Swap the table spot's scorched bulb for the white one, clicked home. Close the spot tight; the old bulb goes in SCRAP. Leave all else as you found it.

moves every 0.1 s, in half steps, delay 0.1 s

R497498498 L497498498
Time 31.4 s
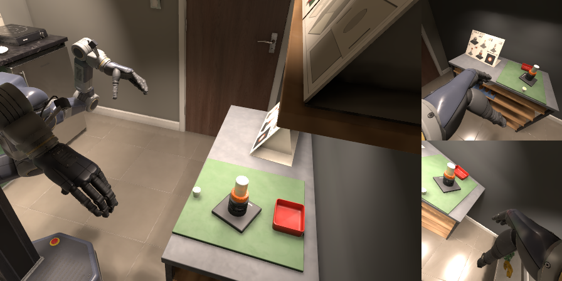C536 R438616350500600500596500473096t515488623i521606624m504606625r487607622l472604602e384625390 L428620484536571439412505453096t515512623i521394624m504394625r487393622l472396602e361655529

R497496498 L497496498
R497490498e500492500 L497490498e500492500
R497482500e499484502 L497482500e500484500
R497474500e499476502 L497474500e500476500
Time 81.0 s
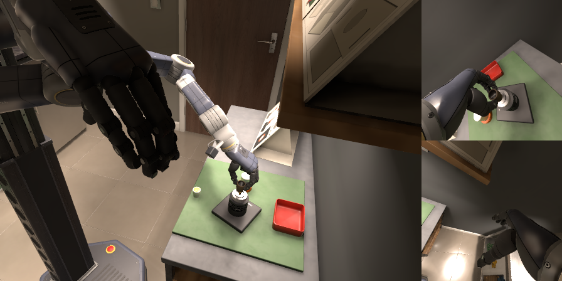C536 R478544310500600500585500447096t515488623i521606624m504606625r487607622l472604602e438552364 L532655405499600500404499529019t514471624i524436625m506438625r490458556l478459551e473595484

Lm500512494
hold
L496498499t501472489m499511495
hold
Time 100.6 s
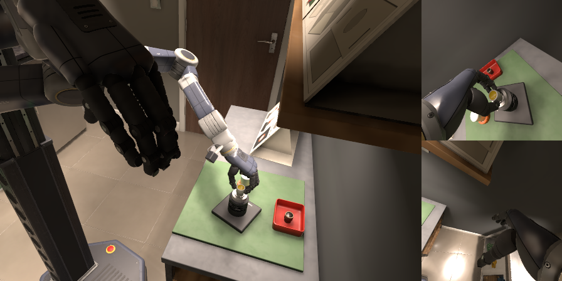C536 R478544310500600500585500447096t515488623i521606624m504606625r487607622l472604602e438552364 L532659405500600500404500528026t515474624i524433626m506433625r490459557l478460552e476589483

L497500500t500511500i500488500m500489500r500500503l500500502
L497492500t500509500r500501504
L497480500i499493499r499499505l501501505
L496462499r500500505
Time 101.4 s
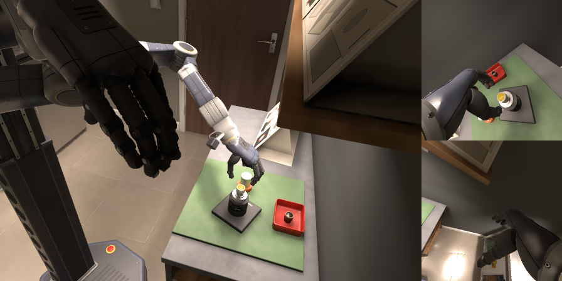C536 R478544310500600500585500447096t515488623i521606624m504606625r487607622l472604602e438552364 L533648408500600495403501526064t515493624i524413625m506414625r490460566l479461559e474583489

L515502591462484506500e417514567
L517510602458482505500e409512564
L518510603458482505500
L518512600458482505500
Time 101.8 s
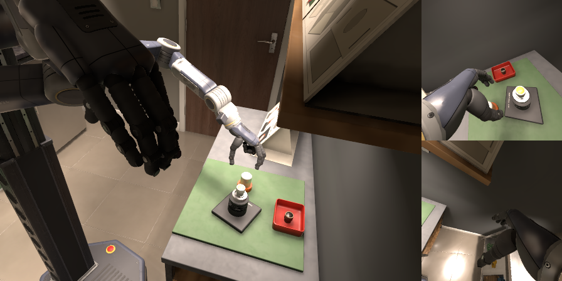C536 R478544310500600500585500447096t515488623i521606624m504606625r487607622l472604602e438552364 L537649428498594465401503513070t515496624i524411625m506411625r490460566l479461560e455585502

L519512599458480505500
L515516588461482505500
L511524570465488503500
L505536542470494502500
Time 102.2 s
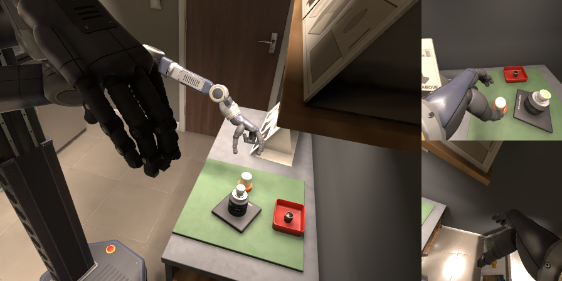C536 R478544310500600500585500447096t515488623i521606624m504606625r487607622l472604602e438552364 L541653447501579439400501499070t515496624i524411625m506411625r490460566l479461560e441598503

L499544517477498500500
L498538503484500500500
L496526499492500501500
L496512499
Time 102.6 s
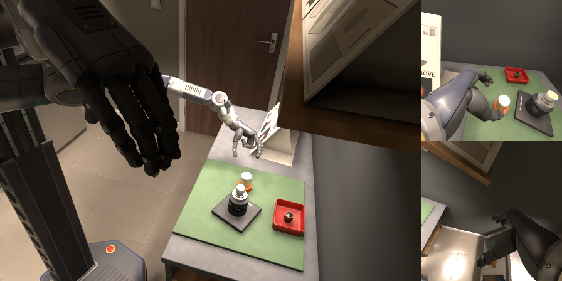C536 R478544310499600500585500447096t515488623i521606624m504606625r487607622l472604602e438552364 L542661449501571429400500498070t515496624i524411625m506411625r490460566l479461560e439610497

L496502499498500499500
hold
hold
L499506494t500499500i500501500
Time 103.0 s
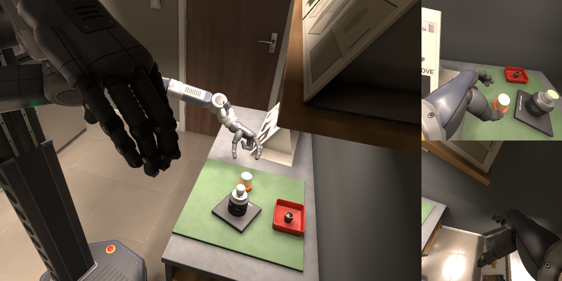C536 R478544310500600500585500447096t515488623i521606624m504606625r487607622l472604602e438552364 L541662449502570429400500498070t515496624i524411625m506411625r490460566l479461560e439611496

L500518487t500493500i500503500m500503500r500500499l500500499
L499532479t500498500i500502500r499500500l501500500e511510489
L498542473503500500500t500492500i500504500m500504500r500500499l500500499e514516483
L498548470t500501500i501500500m500501500r500500501l500500501e514522475
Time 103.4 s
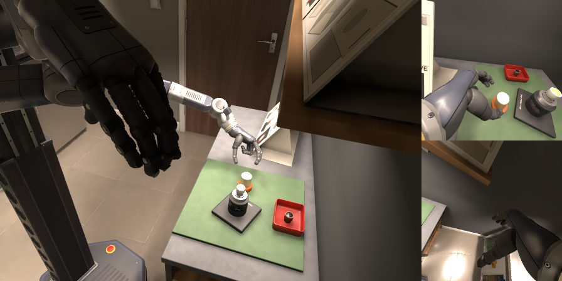C536 R478544310499600500585500447096t515488623i521606624m504606625r487607622l472604602e438552364 L542669445501571429400500498062t515491624i524414625m506414625r490460566l479461559e440613493

L498546470t500497500i500504500m500504500
L498538473t500496500i500505500m500505500
L499528476i500505500m500505500
L499518482t500498500i500501500m500501500l500500499
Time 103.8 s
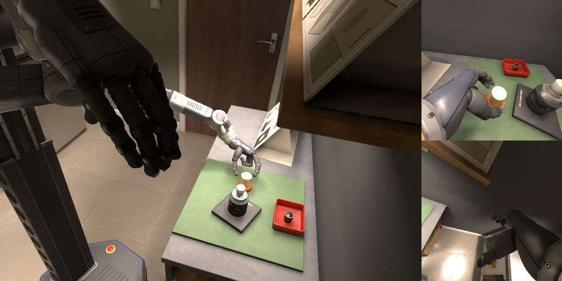C536 R478544310500600500585500447096t515488623i521606624m504606625r487607622l472604602e438552364 L542677439501571429400500498053t515487624i524419625m506419625r490460566l479461560e442618488

L497510488t500493500i500504500m500504500r500500498l500500498
L498504493500498500500t500496500i500505500m500505500r500500499l501500500
Lt500496500i500505500m500505500
L497496500500502500500t500497500i500505500m500505500r500500501l500500501
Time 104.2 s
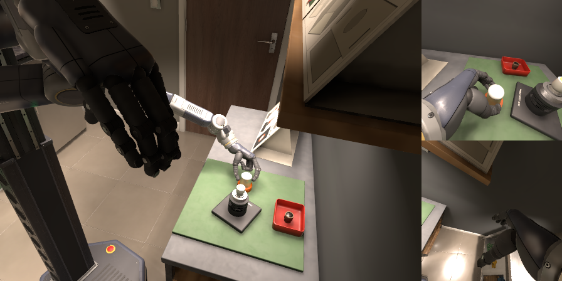C536 R478544310500600500585500447096t515488623i521606624m504606625r487607622l472604602e438552364 L542679437502571429400500497043t515482624i524424625m506423625r490460565l479461560e442619487

L497496500t500496500i500505500m500505500
Lt500496500i500505500m500505500
L497498498500498500500t500501500i499500500m500505500
Li500499500m500505500
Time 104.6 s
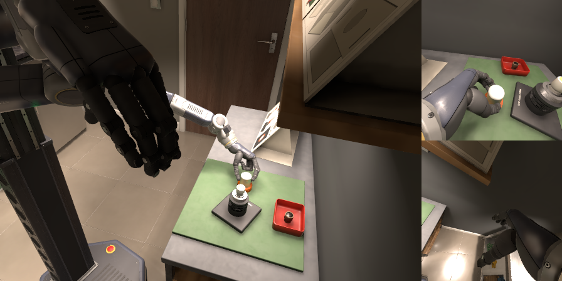C536 R478544310500600500585500447096t515488623i521606624m504606625r487607622l472604602e438552364 L542679438502571429400500498037t515480625i524427626m506429626r490460566l478461560e443619487

L496498499500498500500t500494499i500503499m500502499
Lt501484497i500507499m500504498r500500497l501500498
Lt501478495i499510498m500507497
L497496500t502479495i499510498m500509497r500500497l501500497
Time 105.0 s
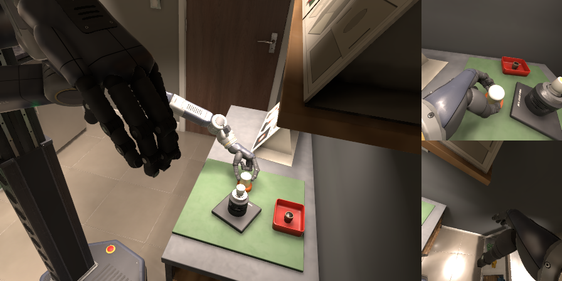C536 R478544310500600500585500447096t515488623i521606624m504606625r487607622l472604602e438552364 L542679437502571429400500497034t515478624i524428625m506429625r490460564l479461558e442619487

L497482500i499511498m500510497r500500497l501500497
L497464500r500500497
L498440499r500500497l500500498e504466534
L498420499r500500497l500500498e507450543
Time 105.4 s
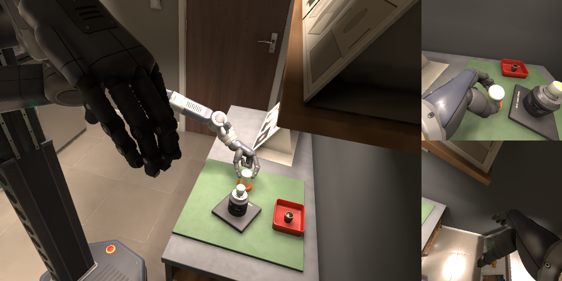C536 R478544310500600500585500447096t515488623i521606624m504606625r487607622l472604602e438552364 L542672437502571430400500497034t515478624i524429625m506430625r490460561l479461555e442615491

L496412499e505444542
L496410499r500499498l500499498e506444538
L497412495e508444535
L494416488500502500500e511446529
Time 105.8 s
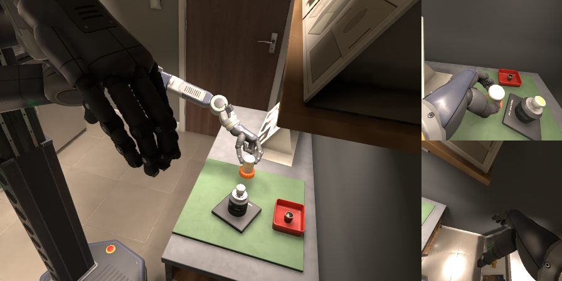C536 R478544310500600500585500447096t515488623i521606624m504606625r487607622l472604602e438552364 L542655438502571430400500496034t515478624i524429625m506430625r490460558l479460553e442606498

L489430471500508500500t503480495r499499498l500499499e515454520
L484444452501512498500
L479458433501514498500
L475468425503516500500r500498499l500499499
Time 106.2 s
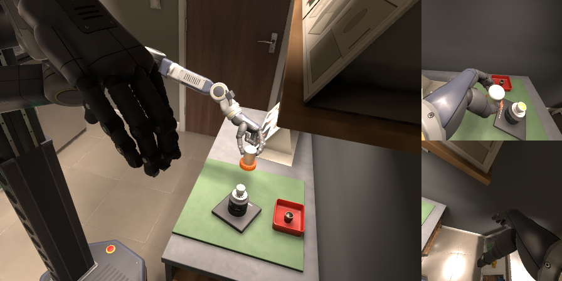C536 R478544310500600500585500447096t515488623i521606624m504606625r487607622l472604602e438552364 L540642430498572430400500503034t515478624i524429625m506430625r490459556l478459552e445595503

L475480425502514501500
L477492429500510500500e537476491
L478504437e536478490
L479510446e533484487
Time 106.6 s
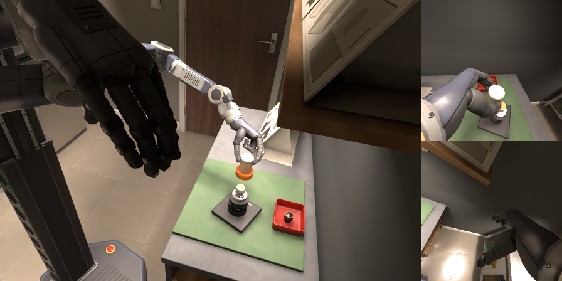C536 R478544310500600500585500447096t515488623i521606624m504606625r487607622l472604602e438552364 L535639412492572432401500512034t515478624i524428625m506430625r490457556l478458551e455588502

L485510458
L489506471
hold
L495498496
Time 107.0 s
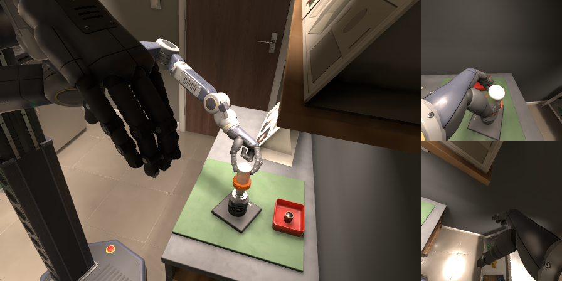C536 R478544310500600500585500447096t515488623i521606624m504606625r487607622l472604602e438552364 L533641406492572431401500512034t515478624i524428625m506430625r490457556l478458551e458586500

hold
hold
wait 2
L497504500
L499512502497500500500
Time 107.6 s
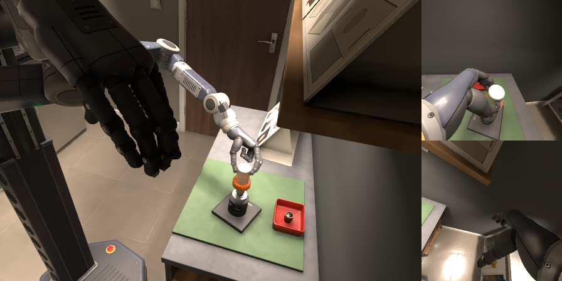C536 R478544310500600500585500447096t515488623i521606624m504606625r487607622l472604602e438552364 L533641406492572431401500512034t515478624i524428625m506430625r490457556l478458551e458587500

L499520502
L499528502497500500500
L497534500
L496534499e500522490
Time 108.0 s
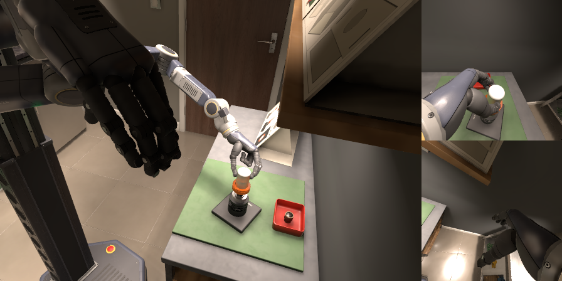C536 R478544310500600500585500447096t515488623i521606624m504606625r487607622l472604602e438552364 L533648406492571430401500512034t515478624i524428625m506430625r490457556l478458551e456593499

L497528500
L497522498
L498516499
L497512500t503480495i498511497
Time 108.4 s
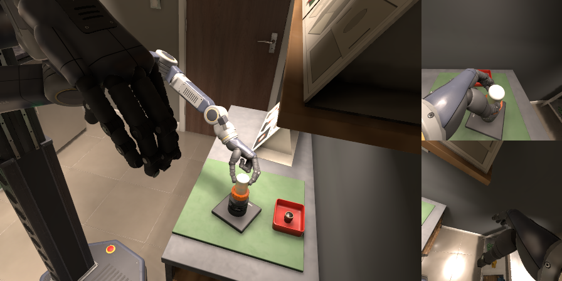C536 R478544310500600500585500447096t515488623i521606624m504606625r487607622l472604602e438552364 L533653406492571430401500512034t515478624i524428625m506430625r490457556l478458551e456596497

L497508500
L497506500
hold
hold
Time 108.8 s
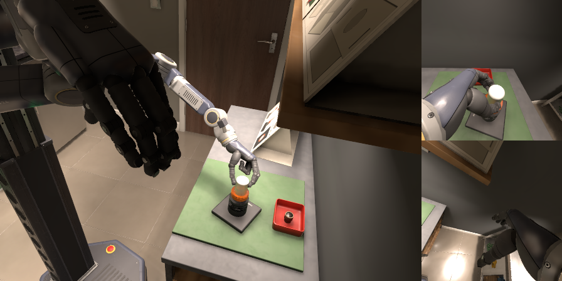C536 R478544310500600500585500447096t515488623i521606624m504606625r487607622l472604602e438552364 L533655406492571430401500512034t516478624i524429625m506430625r490457556l478458551e455599497

hold
hold
hold
L494496498
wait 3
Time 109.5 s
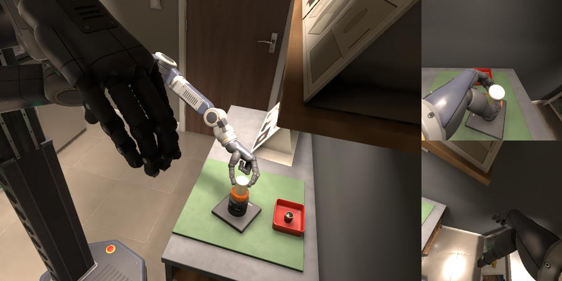C536 R478544310499600500585500447096t515488623i521606624m504606625r487607622l472604602e438552364 L533655406492571430401500512034t516478624i524429625m506430625r490457556l478458551e455598497

Lt501481496i499509499m500508498
Lt500492500i499498502m500501500r500501502l501501501
Lt499510503i500482503m499492502r500506523l503508510
Lt499526501i499473500m499476502r498485556l503502538
Lt499531498i498473497m499472500r496445561l497471554
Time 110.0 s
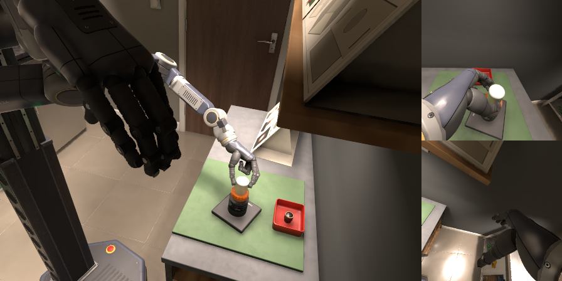C536 R478544310500600500585500447096t515488623i521606624m504606625r487607622l472604602e438552364 L533655406492571430401500512048t515483627i524416629m506425627r490464571l481464558e455598497

Lt500523496i498484496m498478499r497438539l487435539
Lm499486498r500457509l492442514
Lr501483499l499468496
Lm500496499r500489498l501489495
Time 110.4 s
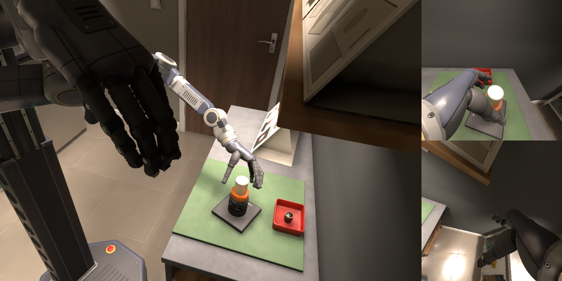C536 R478544310500600500585500447096t515488623i521606624m504606625r487607622l472604602e438552364 L533655406492571430401500512096t515510624i522395625m504397626r487404623l471409608e455598497

Lr500493499l500493496e495512496
Le479540488
Le468560480
Le465566470
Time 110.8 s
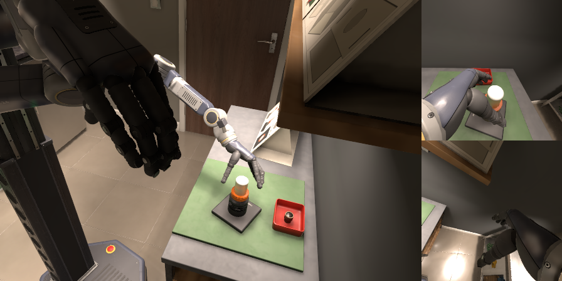C536 R478544310499600500585500447096t515488623i521606624m504606625r487607622l472604602e438552364 L533655406492571430401500512096t515512623i522394624m504394626r488393622l472399604e451605495

Le466566466
Le468564460
Le470560454
L498498499e474554449
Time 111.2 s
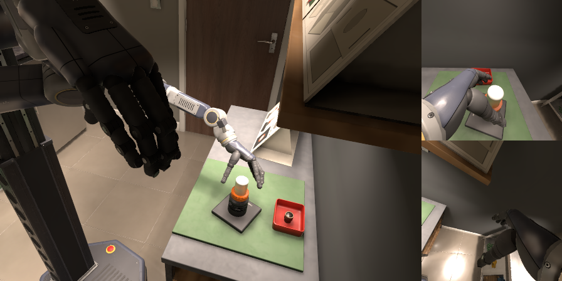C536 R478544310500600500585500447096t515488623i521606624m504606625r487607622l472604602e438552364 L533655406492571430401500512096t515512623i522394624m504394626r488393622l472399604e443619486

Le479546453
hold
hold
hold
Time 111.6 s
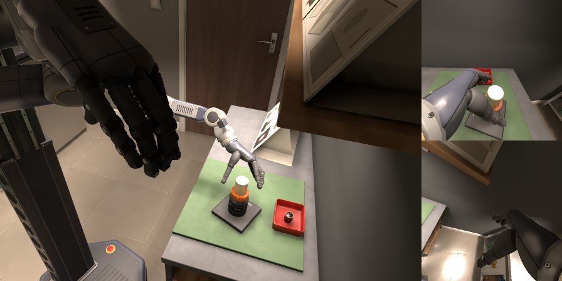C536 R478544310500600500585500447096t515488623i521606624m504606625r487607622l472604602e438552364 L533655406492571430401500512096t515512623i522394624m504394626r488393622l472399604e440625480

L496500499506490502500t500498501i499502501m500503500r500502500l500503502
L492500497515478504500t500490501i499511501m500511500r500511500l500510505
L492498494522468507500t500489501i500511501m500511500r500512500
L493500492527460508500t500487501i500512500m500511500r500511500l500503501
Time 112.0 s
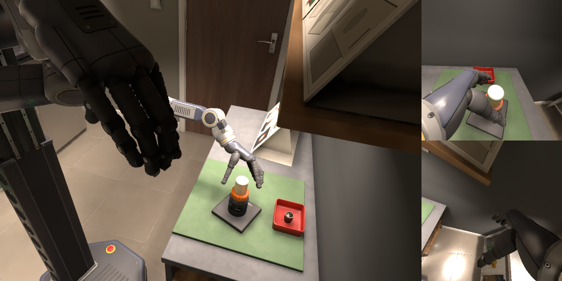C536 R478544310499600500585500447096t515488623i521606624m504606625r487607622l472604602e438552364 L532655406496574433400498504096t515509624i521399625m504398626r488398622l472403606e440626480

L495500493531454509500i500504500m500505500r500504500l500502501
L493502492536446513500i500504500m500505500r500505500
L495504493539438515500i500499500m499500500
L496504492537432514500i500506500m500504500
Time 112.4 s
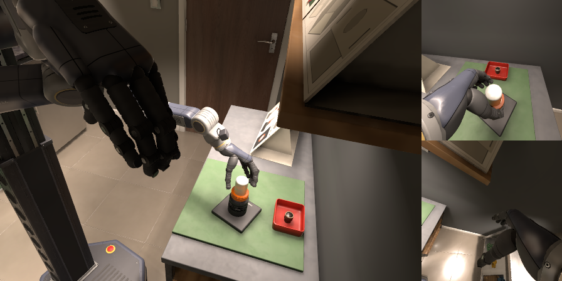C536 R478544310500600500585500447096t515488623i521606624m504606625r487607622l472604602e438552364 L532657405510589456407492463071t515496625i521410626m504409626r488409622l472408608e447631467

L498506493533430516500t500499500i500502500m500502500e602474435
L498508493529430518500t500494500i500503500
L498510493524430519500t500501500i500499500
L498512493516428518500t500498500i500501500m500502500
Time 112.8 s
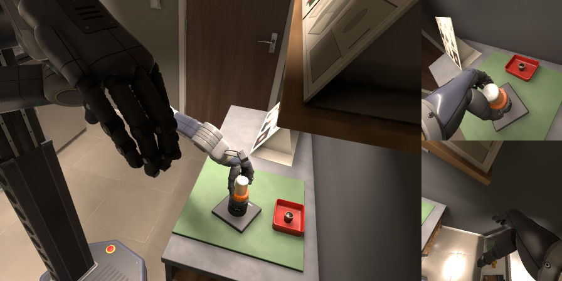C536 R478544310500600500585500447096t515488623i521606624m504606625r487607622l472604602e438552364 L532659405514597482435496425067t515495625i521413626m504411626r488411622l472409609e462627456

L498514496511426519500t500501500i500499500m500501500e558462416
L498516496508428519500e550458420
L498514496506434515500t500497500i500504500m500505500r500505500l501505501e545452433
L497510498504450511500t500492500i500504500e541452458
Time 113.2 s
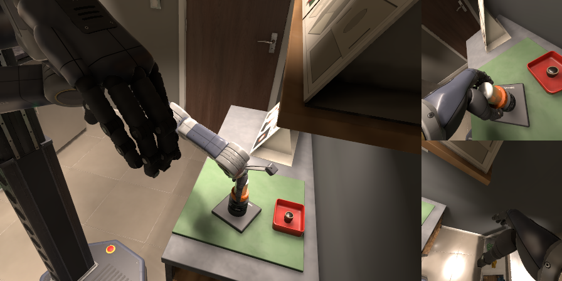C536 R478544310500600500585500447096t515488623i521606624m504606625r487607622l472604602e438552364 L532663405504600498491499400067t515494625i521412626m504412626r488411622l472409609e477616435

L499504502502468507500i500504500m500505500r500505500l500504500e530462478
Lt500498500i500504500m500505500r500505500l500503500
L498500503t500503500i500504500l500503500
L496500502500504500500t501496500i500502500m500501500r500505500l500505500
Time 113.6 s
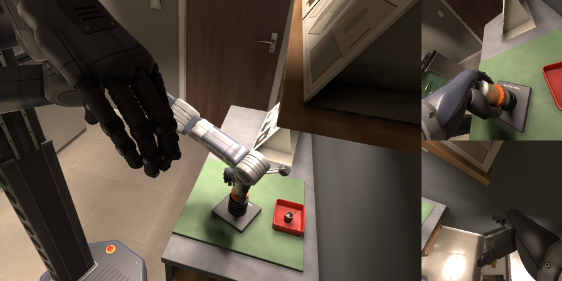C536 R478544310500600500585500447096t515488623i521606624m504606625r487607622l472604602e438552364 L532664405500600500511500401056t514489625i521418626m504419626r488418622l473416610e480612432

L497500500500518500500t502485498i500505499m500502499
L498500499500556500500t502477497i500508499m500504499
L499500502500592500500t501479497i500509499e482522572
L498498503500606500500t501480497i500513499m500508499r500504500l500503500
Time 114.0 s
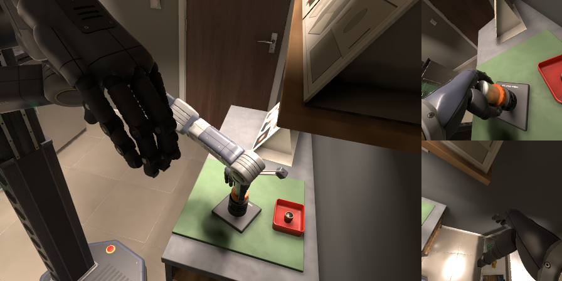C536 R478544309500600500585500447096t515488623i521606624m504606625r487607622l472604602e438552364 L532664404500600500482500402052t515486624i521418625m504420625r488422622l473420609e478615441

L499498502500608500500t501482497i500512499e472514595
L499498502500610500500t500485498i500510499m500506499
L497498500500608500500t500487498i500508499m501504499e462500600
L498500499500608500500t499489499i500506500e465486597
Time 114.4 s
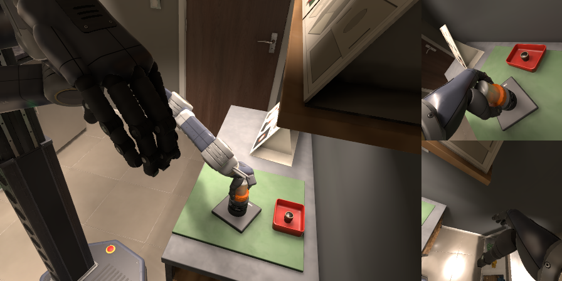C536 R478544310500600500585500447096t515488623i521606624m504606625r487607622l472604602e438552364 L532664405500600500422500438052t515487624i521419625m504421625r488426622l473423609e472618457

L497500498499608502500t499491499
L496498499497608500500e478458587
L494500498497604500500
L494500498500592500500
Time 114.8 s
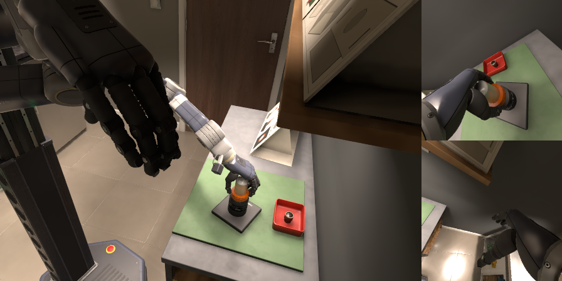C536 R478544310500600500585500447096t515488623i521606624m504606625r487607622l472604602e438552364 L532664405500600501401500515053t514487624i521418626m504419625r488426622l473423609e466612477

L494500498499580502500t501490499i500508499m500506499
L494500498499574502500i500509499
L494500498499570502500
L496500499502566501500
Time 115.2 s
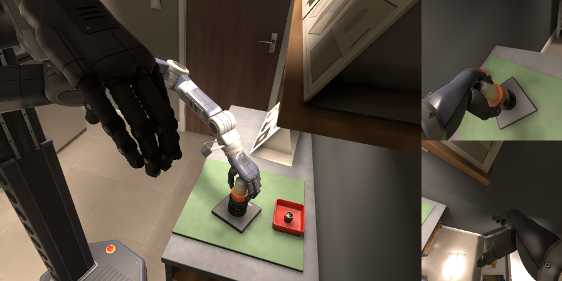C536 R478544310499600500585500447096t515488623i521606624m504606625r487607622l472604602e438552364 L532664405501600500434500575053t513486624i521418625m504419625r488426622l473423609e470597486

L496500499502568501500
L494500498500574503500
L494500498500580503500
L494500498500590503500e548498436
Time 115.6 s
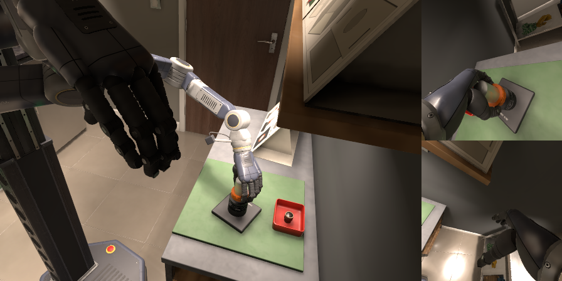C536 R478544310500600500585500447096t515488623i521606624m504606625r487607622l472604602e438552364 L533664405501600501481499598053t514486624i521418625m504419625r488426622l473423609e474598480

L493500499500600503500t502491500i500507500
L493500499500608503500
L493500499500610503500e564470373
L491500498502588501500t502491499i500508499
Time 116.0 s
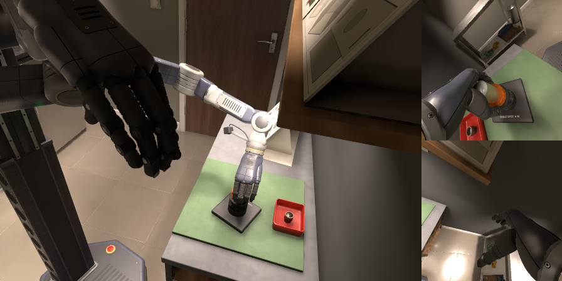C536 R478544310500600500585500447096t515488623i521606624m504606625r487607622l472604602e438552364 L533665405501600500553500585053t514487625i521418625m504419625r488426622l473423609e487594460

L493498499502546501500
hold
hold
Li499506500m501504500
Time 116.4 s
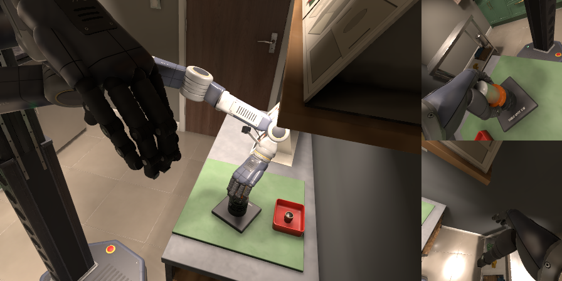C536 R478544310500600500585500447096t515488623i521606624m504606625r487607622l472604602e438552364 L533665405501600499576500565053t514487624i521419625m504420625r488426622l473423609e490592453

Lt501494500i500503500m500502500
Lt501500500i500501500m500501500
L493498499502498501500t501502500i500499500m500499500r500498500l500498500
L493498499502496501500t501503500i500498500m500498500r500497500l500497500
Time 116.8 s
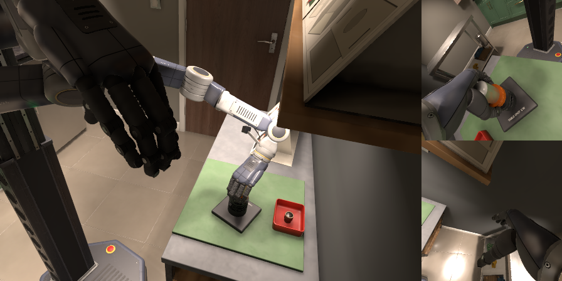C536 R478544310500600500585500447096t515488623i521606624m504606625r487607622l472604602e438552364 L533665405501600500576500565055t513489624i521418625m503419625r488425622l473423610e490592453

L494498501502476501500t501503500i500496500m500496500r500495500l500496500
L496498499502436501500t500505500i500495500m500494500r500491500l500491500e473516570
L496498499500404500500t500504500i500497500r500489500l501494500
L493496499499392502500l501496500e437526606
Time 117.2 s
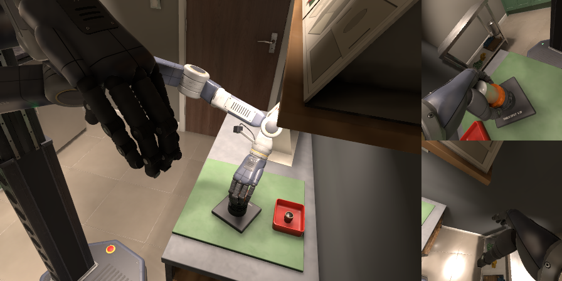C536 R479544310499600500585501447096t515488623i521606624m504606625r487607622l472604602e438552364 L532665405500600501542499591065t514493624i521413625m503413625r488416622l473414610e484596467

L494494498497396500500l500498500
L497496498498408499500t501500500r500499500l499497499e454504565
L498498496500416500500
L498498496500422500500
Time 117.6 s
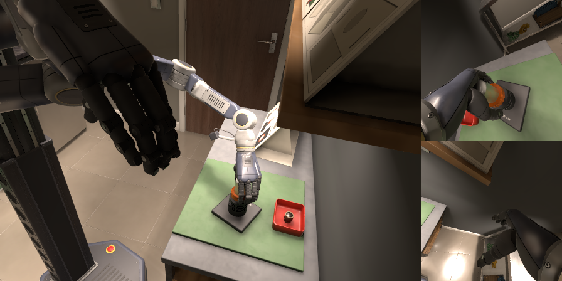C536 R478544310500600500585500447096t515488623i521606624m504606625r487607622l472604602e438552364 L532665405500600501472499596066t515494624i521413625m503412625r488412622l473413610e473597483

L497498498500428500500e475510519
L496498499500430500500e466544504
L497498498498426499500
L498498499500424500500
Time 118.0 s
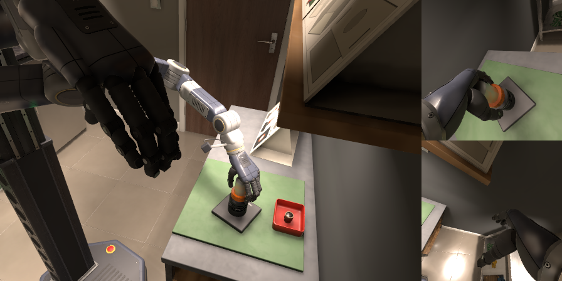C536 R478544310499600500585500447096t515488623i521606624m504606625r487607622l472604602e438552364 L532665405499600500427499568066t515494624i521413625m503412625r488412622l473414610e467603485

L500496500501422498500
L500498500501412498500
L500498500501398498500
L500500500503392500500e521544412
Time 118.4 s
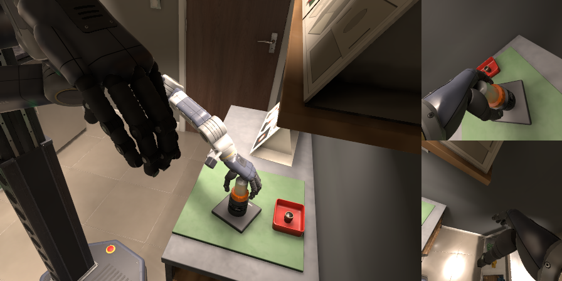C536 R478544310500600500585500447096t515488623i521606624m504606625r487607622l472604602e438552364 L532664405500600499402500518066t515494624i521413625m503412625r488412622l473414610e464612479

L497500500502390501500
L497500500502390501500e543510399
L496502502503390500500e551492400
L497500500503390500500e551480400
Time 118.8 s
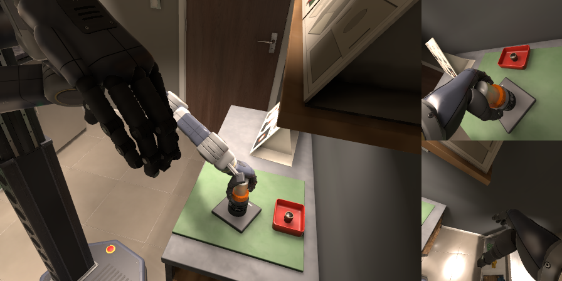C536 R478544310500600500585500447096t515488623i521606624m504606625r487607622l472604602e438552364 L532664405500600499426500432066t515494624i521413625m503412625r488412622l473414610e472619454

L496498499502390501500t500497500i500503500m501503500r500502500l499498499
L496496499502392501500t500495500i500505500m501505500r500505500l499500499
L494498498502396501500t500495500i500505500m500505500l500500499e529466411
L494498498500430500500t500495500i500505500m500505500r500505500l500498499
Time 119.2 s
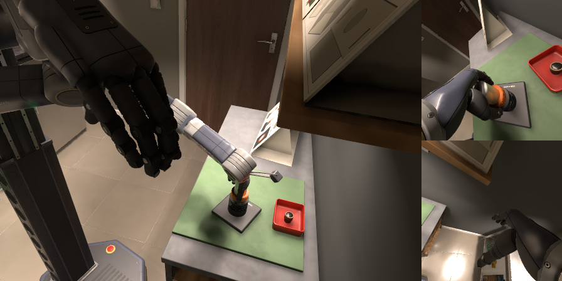C536 R478544310500600500585500447096t515488623i521606624m504606625r487607622l472604602e438552364 L532665405500600500499500400058t515490624i521417625m504417625r488416622l473417611e479614434

Lt500501500i501500500m500501500r500504500l499498498
Lt500494500i500504500m500501500r500505500l499503498
L497498500500506500500t501485498i500508499m500502499
L497498500500540500500t501478497i499512499m500505499
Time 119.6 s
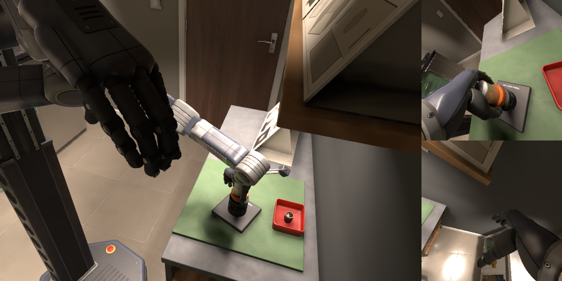C536 R478544310500600500585500447096t515488623i521606624m504606625r487607622l472604602e438552364 L532664405500600500509500400053t515487624i521419625m504419625r488421622l473420609e480613432

L499498502500582500500
L499498502500604500500i500514499m500506499r500504500l500503500e476524583
L497498500500608500500t501483498i500513499
L497498500500608500500t502485498i500510499m500504499e469510595
